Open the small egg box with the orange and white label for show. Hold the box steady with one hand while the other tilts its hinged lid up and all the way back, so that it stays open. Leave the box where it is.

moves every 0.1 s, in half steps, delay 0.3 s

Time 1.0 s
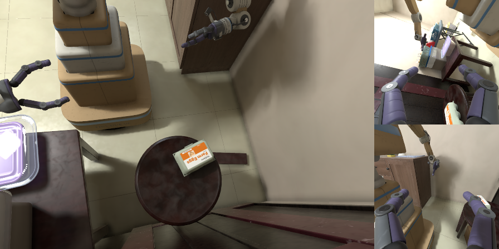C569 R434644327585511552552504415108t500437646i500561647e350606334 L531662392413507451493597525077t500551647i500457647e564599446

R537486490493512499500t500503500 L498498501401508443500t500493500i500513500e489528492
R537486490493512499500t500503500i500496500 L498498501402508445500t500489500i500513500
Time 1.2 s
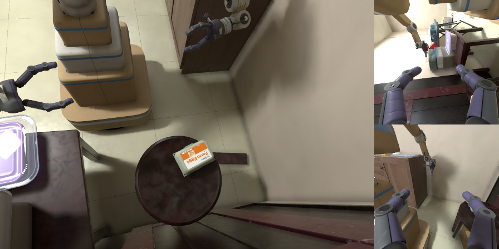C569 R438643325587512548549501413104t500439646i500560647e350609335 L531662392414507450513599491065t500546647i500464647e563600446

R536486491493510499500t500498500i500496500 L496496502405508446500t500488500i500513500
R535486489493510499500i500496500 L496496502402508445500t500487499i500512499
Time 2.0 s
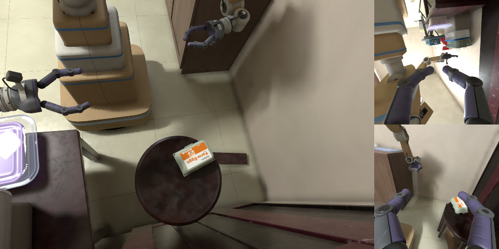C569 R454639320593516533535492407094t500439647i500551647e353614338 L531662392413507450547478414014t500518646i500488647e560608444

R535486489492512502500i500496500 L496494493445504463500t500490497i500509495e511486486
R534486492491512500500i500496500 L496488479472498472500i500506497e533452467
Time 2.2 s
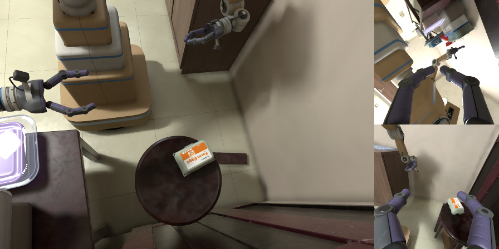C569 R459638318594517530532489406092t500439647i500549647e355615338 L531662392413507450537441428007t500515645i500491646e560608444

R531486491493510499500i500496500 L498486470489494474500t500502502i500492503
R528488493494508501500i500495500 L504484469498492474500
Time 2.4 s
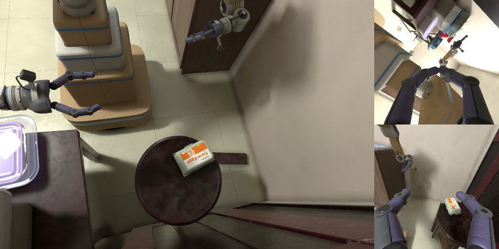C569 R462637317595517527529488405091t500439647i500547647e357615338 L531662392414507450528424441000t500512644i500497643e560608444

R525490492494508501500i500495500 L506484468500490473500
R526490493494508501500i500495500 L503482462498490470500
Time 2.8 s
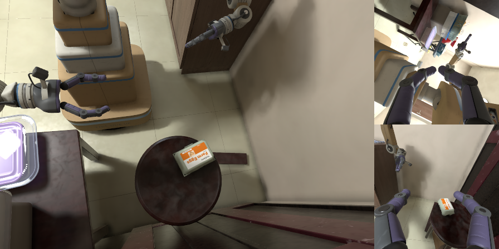C569 R469634314596519519522482404085t500439647i500541647e360616339 L531660385418519446511412453004t500512646i500491646e567594437

R537486490491510500500i500495500 L501476436498496461500
R536486491492512502500i500495500 L501474436500496460500
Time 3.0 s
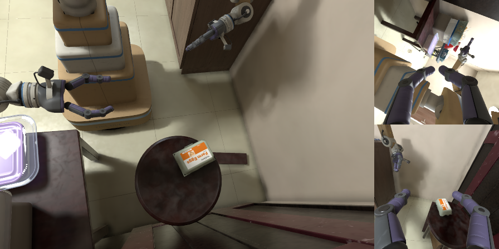C569 R473634314597520516520480404082t500439647i500538647e362617339 L532658380423527442503411455006t500512646i500489646e569585438

R536484491492510502500i500495500 L501474436500496460500
R535486489492510502500i500494500 L502476438500496462500
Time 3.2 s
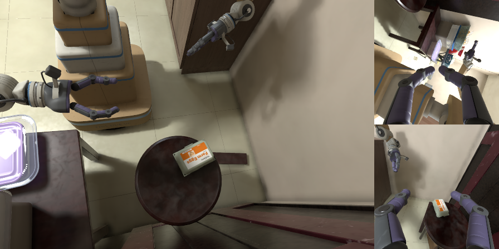C569 R477633312597520512516478404080t500439646i500536647e365616339 L532656374428536440492411456007t500512646i500489646e570578440

R537486488492510502500i500494500 L503476436502498461500
R537486490492510502500i500494500 L501476436502498461500
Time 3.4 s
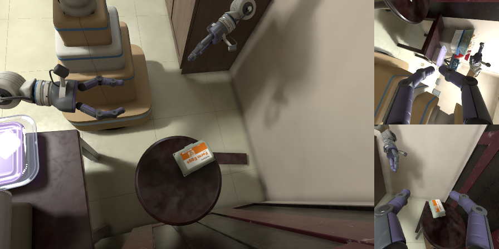C569 R480632311597521508514476404078t500439646i500534647e367616339 L533655368433543439483412456007t500512646i500489646e570573443

R536486491492512502500i500494500 L501474436502498461500
R536486491492512502500i500494500 L501474436504500460500
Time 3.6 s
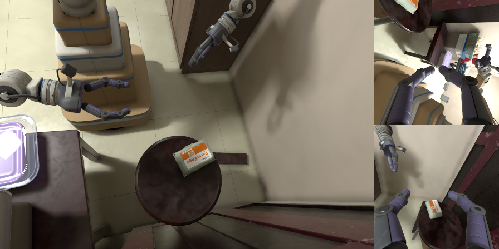C569 R485630309597522504510473404074t500439646i500530647e370616339 L533652360443554438469416456007t500512646i500489646e569571443

R536486491492510502500i500494500 L502476434504500460500
R537486488492510502500i500494500 L502476434504502460500
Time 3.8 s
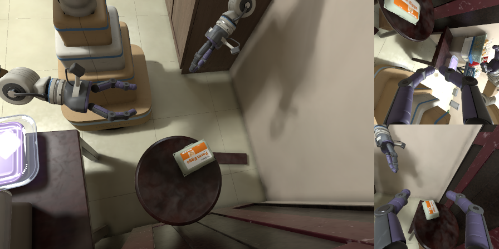C569 R489629308597523500507470405070t500439646i500526647e374615339 L534650353451562438457421455007t500512646i500489646e570571442

R536486491492510502500i500494500 L500476435507502461500
R534486492492510502500i500494500 L501476436509502461500e500526403
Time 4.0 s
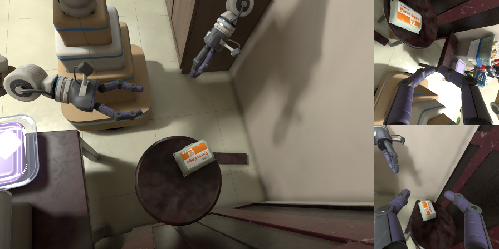C569 R492628307597523496504468405067t500439646i500523647e377615340 L534649348458567439449427455007t500512646i500489646e570573439

R536484491492510502500i500494500 L501476436509502461500
R536484491492510502500i500494500 L501476436509504461500
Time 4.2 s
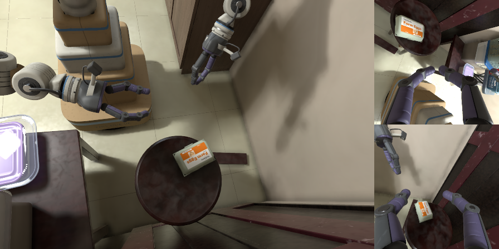C569 R496627305597524492501465406064t500439646i500520647e380613340 L535647340468573440439436454007t500512646i500489646e571576433

R530488493493510504500i500494500 L499482445512504462500
R526490493493510504500i500494500 L498484452512504462500
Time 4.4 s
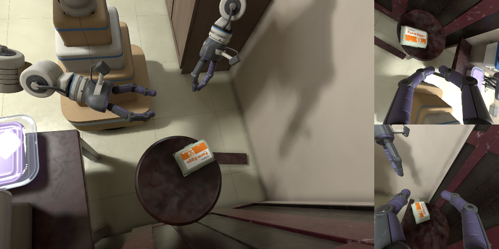C569 R501626304596525487497462408060t500439646i500515647e384612340 L536644332480580443428449453007t500512646i500489646e571579424

R521488494494510501500i500494500 L497484459513502464500e463482398
R514490497494508501500t500511500i500495498 L498488470512502471500e465474419
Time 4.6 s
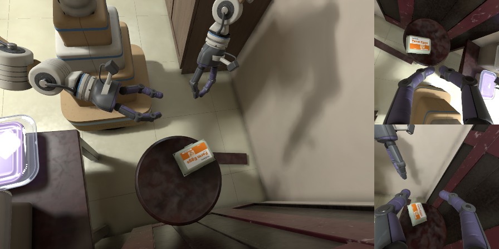C569 R505625302595525483495460409056t500439646i500512647e388610341 L536642325490584446421460453007t500512646i500489646e570580413

R509494500495506503500t500521499i500485492 L499490480510502479500e470476441
R505494502496504502500t500511500i500498500 L497494490506502486500e478486462
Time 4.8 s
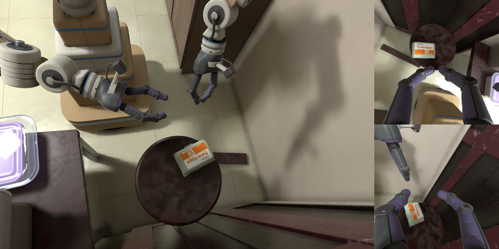C569 R508624301594526480492457410053t500439646i500509647e391609342 L537641320501586450416473453007t500512646i500489646e566580401

R501496502t500506500
Rt500505500
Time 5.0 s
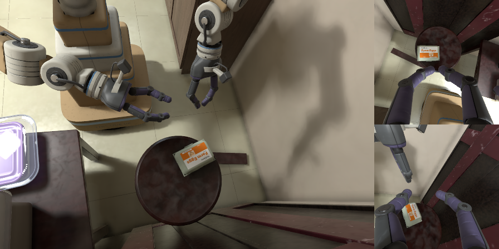C569 R510623301594526477490455411042t500446647i500505646e393609342 L537639317508588453414483452007t500512646i500489646e563577393

Rt500504500
Rt500505499
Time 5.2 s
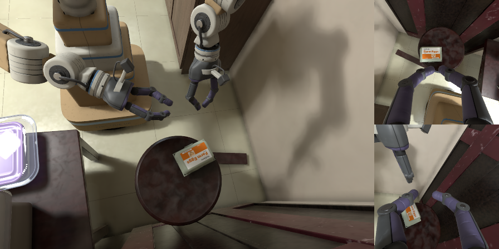C569 R510623301593526475489455412027t500455646i500499643e394608343 L537639316511588455413487453007t500512646i500489646e561575389

Rt500505500
Rt500505500
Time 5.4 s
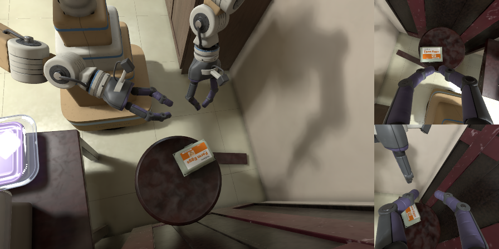C569 R510623301593526475489454412030t500457646i500503646e394608343 L537639316512588455413488453007t500512646i500489646e560575388

R495494503t500505500 L495494503
Rt500505500
R495494503t500505500
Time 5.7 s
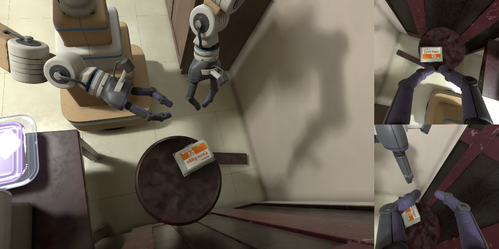C569 R510623301593526475489454412027t500460646i500504647e394608343 L537639316512588455413488453007t500512646i500489646e560575388

Rt500505500
R497496504t500505500
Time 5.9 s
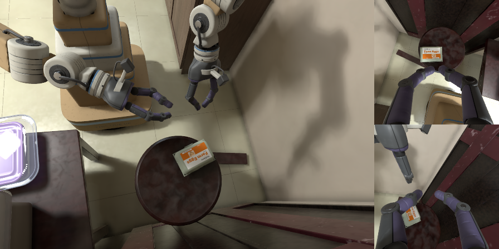C569 R510623301593526475489454412023t500464646i500504647e394608343 L537639316512588455413488453007t500512646i500489646e560575388

Rt500505500
Rt500505500
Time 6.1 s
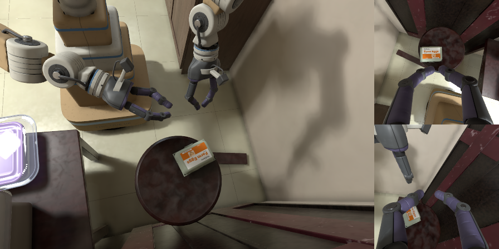C569 R510623301593526475489454412020t500467646i500504647e394608343 L537639316512588455413488453007t500512646i500489646e560575388

Rt500505500
Rt500505500
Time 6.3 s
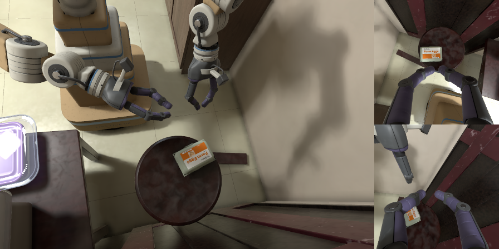C569 R510623301593526475489454412016t500471646i500504647e394608343 L537639316512588455413488453007t500512646i500489646e560575388

Rt500505500
Rt500505500
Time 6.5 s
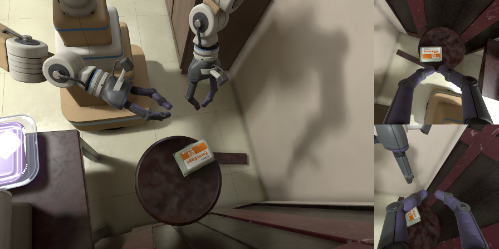C569 R510623301593526475489454412014t500473646i500504647e394608343 L537639316512588455413488453007t500512646i500489646e560575388

Rt500505500
Rt500505500
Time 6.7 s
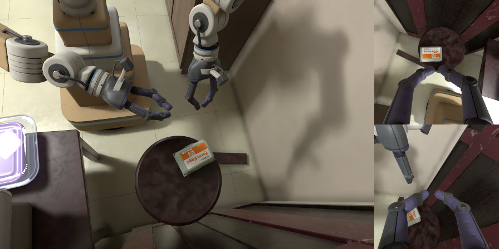C569 R510623301593526475489454412010t500477646i500504647e394608343 L537639316512588455413488453007t500512646i500489646e560575388

Rt500505500
Rt500505500e497482486
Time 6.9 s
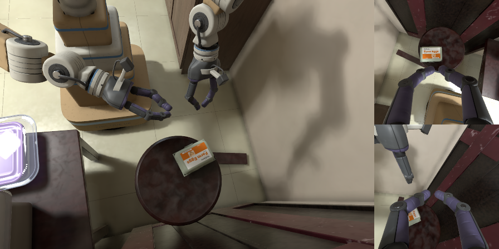C569 R510623301593526475489454412007t500480646i500504647e394608343 L537639316512588455413488453007t500512646i500489646e560575388

Rt500505500e492468475
Rt500505500e491460473
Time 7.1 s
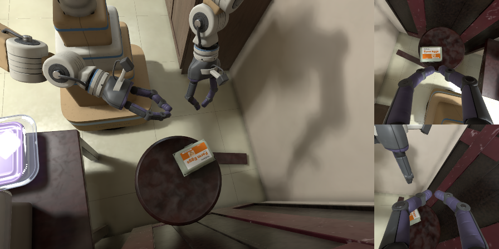C569 R510623301593526475489454412004t500483646i500504647e394608343 L537639316512588455413488453007t500512646i500489646e560575388

Rt500505500e494456476
Rt500506500e498456479
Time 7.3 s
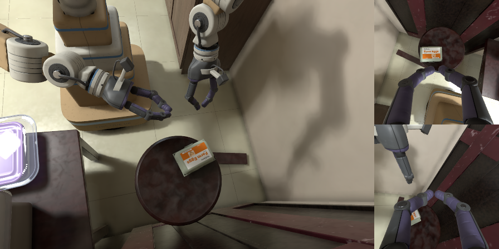C569 R510623301593526475489454412001t500487646i500504647e393607342 L537639316512588455413488453007t500512646i500489646e560575388

Rt500506497i500491496e503456483
Rt500504498i500493497e506454486
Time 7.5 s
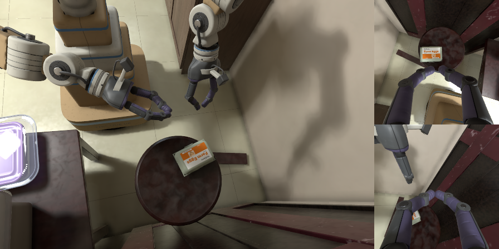C569 R510623301593526475489454412000t500489646i500504647e392604339 L537639316512588455413488453007t500512646i500489646e560575388

Ri500494497e510454488
Ri500494497e514456493
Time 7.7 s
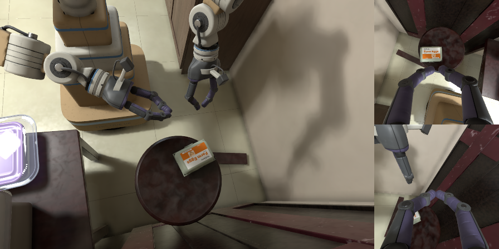C569 R510623301593526475489454412000t500492647i500506647e391599336 L537639316512588455413488453007t500512646i500489646e560575388

Re514456497
Rt500503498i500495497e521458501
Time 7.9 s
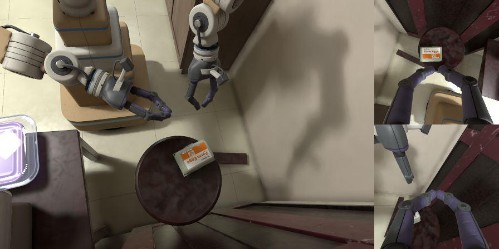C569 R510623301593526475489454412000t500492646i500505647e391594335 L537639316512588455413488453007t500512646i500489646e560575388

Re517470503
Ri500495498
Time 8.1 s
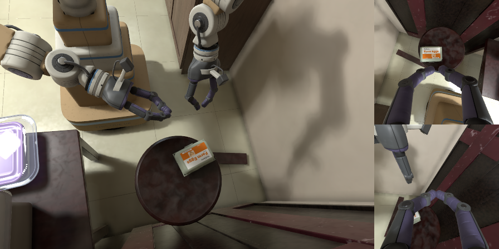C569 R510623301593526475489454412000t500492646i500505647e392589333 L537639316512588455413488453007t500512646i500489646e560575388

hold
Rt500503499
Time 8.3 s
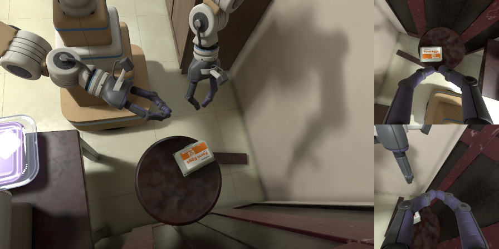C569 R510623301593526475489454412000t500492646i500505647e393584333 L537639316512588455413488453007t500512646i500489646e560575388

hold
R496498502
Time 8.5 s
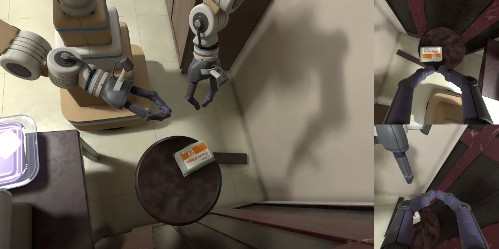C569 R510623301593526475489454412000t500492646i500505646e394582333 L537639316512588455413488453007t500512646i500489646e560575388

R496502502i500496498e501518502 L499500503
R496510502t500503499e494542501 L499510503e499518498
R496522502e491562500 L496522502e498534496
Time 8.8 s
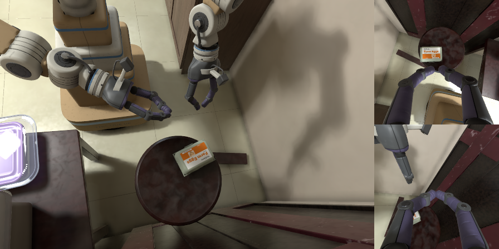C569 R510623301593526475489454412000t500491646i500505647e394582333 L537639316512588455413488453007t500512646i500489646e560575388

R496532502e494572501 L496530502e499544494
R498538501e495578503 L497538504e499550494
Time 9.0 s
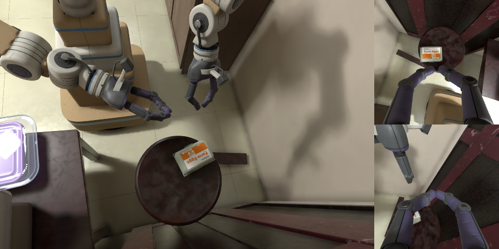C569 R510624301593526475489454412000t500491646i500505647e394583333 L537640316512588455413488453007t500512646i500489646e560575388

R499544503502500499500t500502498e498582505 L499546503e500554496
R497552504e499584507 L498552501e500556496
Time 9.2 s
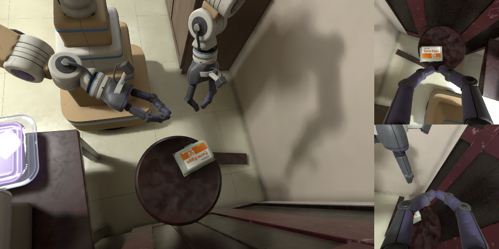C569 R510627301593526475489454412000t500492646i500505646e392590333 L537643316512588455413488453007t500512646i500489646e560579388

R496548502e500574504 L498546501e500550496
R496542502e502566504 L496542502500500500500e502544495
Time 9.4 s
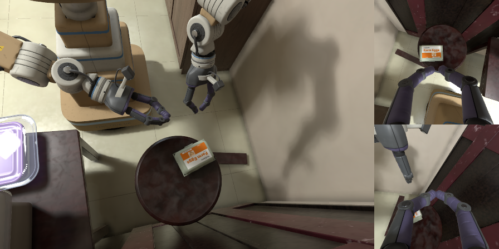C569 R510632301593526475489455412000t500492646i500505646e391598333 L537648316512588455413488453007t500512646i500489646e561584388

R497540504e502564504 L497540504e502544495
R496540502e502564504 L498540501e502544495
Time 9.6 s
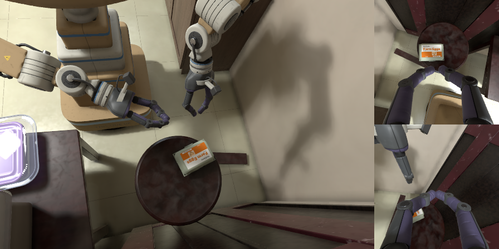C569 R510636301593526475489455411000t500491645i500505646e391607333 L537652316512589455413488453007t500512646i500489646e561590388

R498538501e504558503 L498536501e502540495
R498538501e504558503 L498540501e502542495
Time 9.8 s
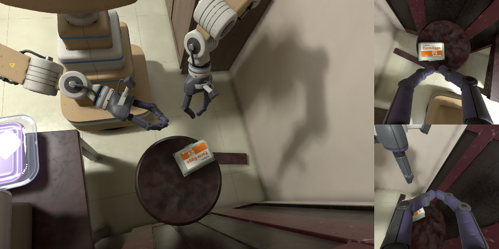C569 R510643301593526475489455411000t500491645i500504646e390614334 L537659316512589455413488453007t500512646i500489646e561594387

R497536504e504558503 L499538503e502542495
R497538504e503558501 L497536504e501540493
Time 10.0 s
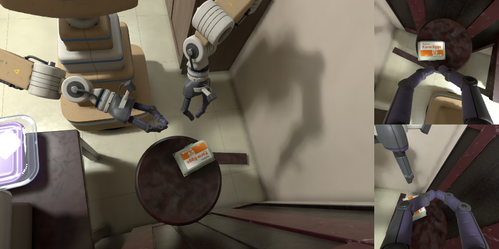C569 R510647301593526475489455411000t500491645i500504646e390621334 L537663316512589455413488453007t500512646i500489646e561599387

R498538501e503556501 L496536502500500500500e501540493
R498542501e504560503 L498542501e501544493
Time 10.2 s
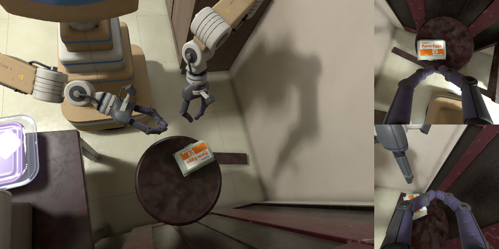C569 R510651301593526475489455411000t500491645i500504646e390627334 L537668316512589455413488453007t500512646i500489646e562603387

R498538501e504558503 L498538501e502542495
R497538504e504560503 L499538503e504542494
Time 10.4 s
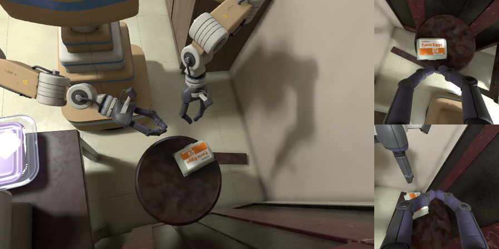C569 R510656301593526475489455411000t500491645i500504646e390633334 L536672316512589455413488453007t500512646i500489646e562607386

R497538504e505560504 L496540502e504542494
R497538504e506558504 L496538502e503540492
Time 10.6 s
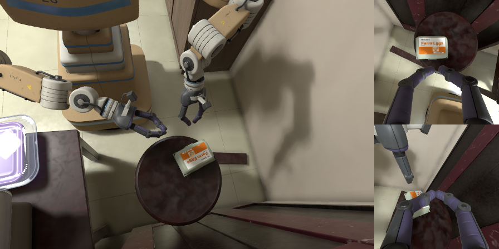C569 R510661301593526475489455411000t500491645i500504646e390639334 L537677316512589455413488452007t500512646i500489646e562612386

R498538501e506558504 L498536501e503540492
R498536501i500497498e506558504 L499538503e504540494
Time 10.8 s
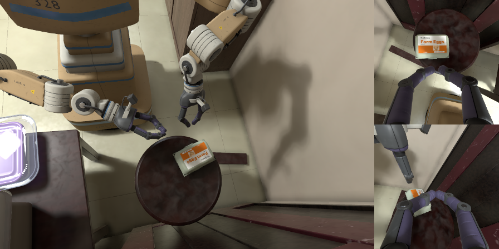C569 R510665301593526475489455411000t500491645i500504646e390646334 L537681317512589455413488453007t500512646i500489646e563616386

R498538501t500502499e507560505 L499540503e504542494
R499538503e508562507 L498538501e504542494
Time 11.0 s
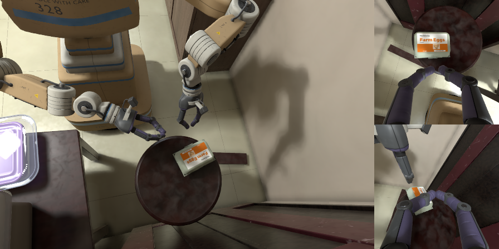C569 R510669301593526475489455411000t500491645i500504646e390653335 L536685316512589455413488453007t500512646i500489646e563620385

R498538501i500497499e509564509 L498536501e503540492
R496528502e508560507 L498530501e503536492
